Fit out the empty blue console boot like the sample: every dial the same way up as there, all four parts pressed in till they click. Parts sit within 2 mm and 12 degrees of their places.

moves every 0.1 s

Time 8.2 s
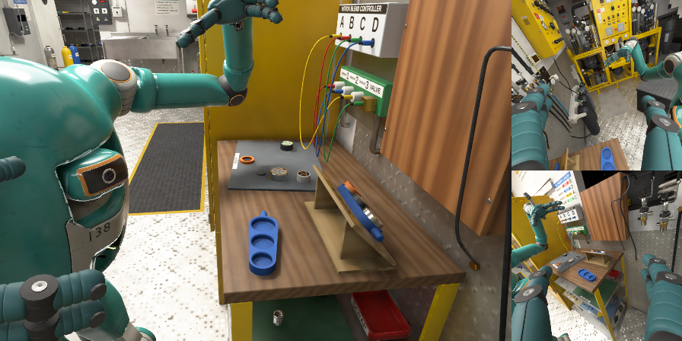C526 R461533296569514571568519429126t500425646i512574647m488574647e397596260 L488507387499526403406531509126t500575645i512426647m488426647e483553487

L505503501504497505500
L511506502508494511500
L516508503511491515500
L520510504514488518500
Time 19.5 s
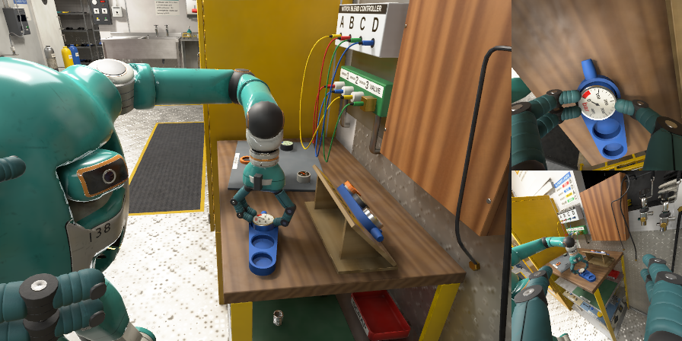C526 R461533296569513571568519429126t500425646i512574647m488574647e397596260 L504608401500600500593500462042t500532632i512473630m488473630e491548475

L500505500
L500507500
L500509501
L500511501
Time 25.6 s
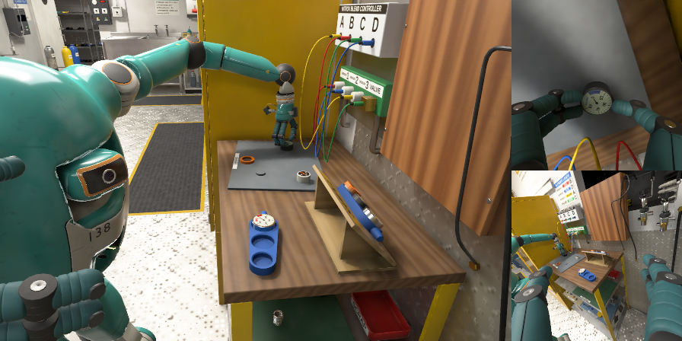C526 R461533296569513571568519429126t500425646i512574647m488574647e397596260 L528607516508600495555500583036t500528629i512475631m488475630e451531514

L500499500i500504499
L500496500t500495499m500504499
L499491499t500494498i500505499m500505499
L497484495
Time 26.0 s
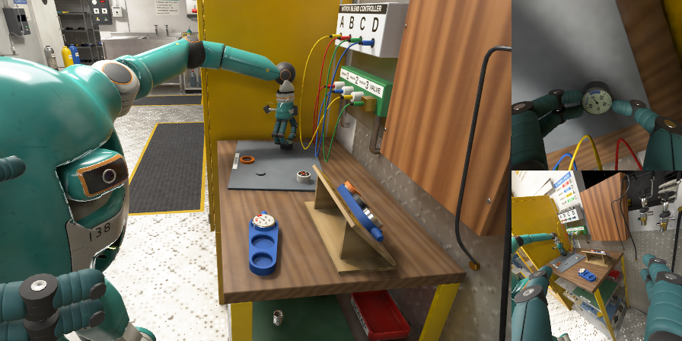C526 R461533296569514571568519429126t500425646i512574647m488574647e397596260 L528606516508600495555500583036t500528630i512475631m488475630e451530514

L494477488t500492497i500506498m500506498
L489475475
L485477462t500491496i500507497m500507497
L484481454
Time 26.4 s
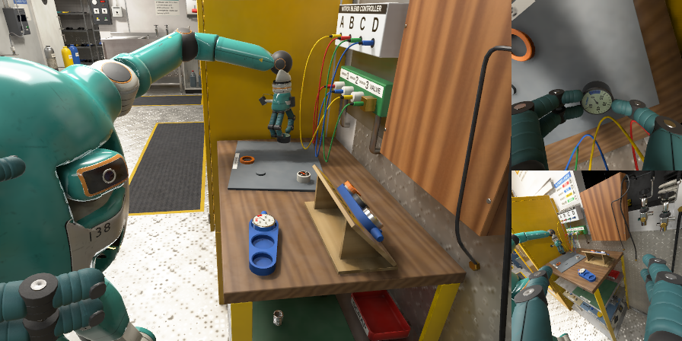C526 R461533296569513571568519429126t500425646i512574647m488574647e397596260 L524595506508600495555499583036t500528630i512475631m488475631e445525515

L485485450t500490496i500508497m500508497
L488489448499502501500
L490492447499506501500
L491494447500510501500t500489495i500510497m500510497
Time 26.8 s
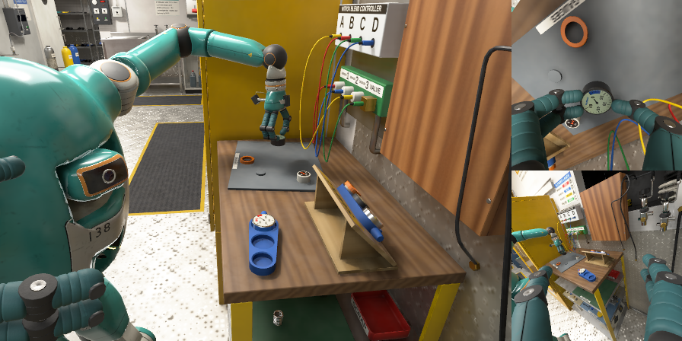C526 R461533296569513571568519429126t500425646i512574647m488574647e397596260 L517590483507600495559500581036t500528630i512475631m488475631e444523515

L492495447500512501500
L493497446500515500500t500487494i500511496m500511496
L494498446500517500500e526507491
L495499446500518501500e530508487
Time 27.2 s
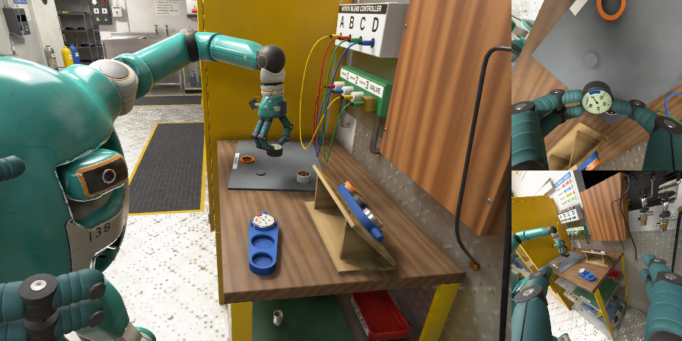C526 R461533296569514571568519429126t500425646i512574647m488574647e397596260 L513588460506600495575499566035t500528630i512475631m488475631e453526512

L495500445499519501500t500486493i500512495m500512495e533511484
L496503446499519500500e534512481
L496503446500519500500t500485492m500513494
L496502446499519500500
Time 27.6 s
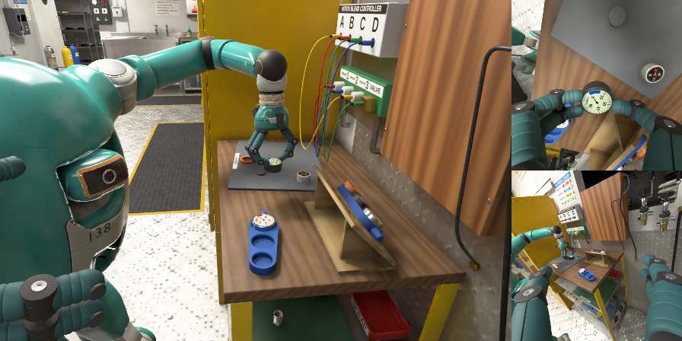C526 R461533296569514571568519429126t500425646i512574647m488574647e397596260 L511589436504600493591500542035t500528630i512475631m488475631e468531503

L496505446499518500500t500484492i500513494
L496507446499516500500
L496508446499515500500t500483491i500514493m500514493
L495509447499511500500
